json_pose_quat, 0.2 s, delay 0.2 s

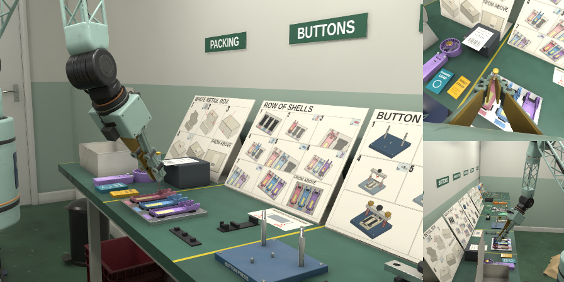R 445 -484 885, 54 23 -81, 38 -92 -1, 11. Camera -4 -1573 1142, 49 86 -15, 87 -50 0
{"arm": {"position": [0.445, -0.484, 0.885], "rotation": [0.064, -0.933, -0.183, -0.302], "gripper": 0.011}}

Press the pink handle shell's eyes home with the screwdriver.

{"arm": {"position": [0.445, -0.489, 0.889], "rotation": [0.063, -0.935, -0.182, -0.297], "gripper": 0.000}}
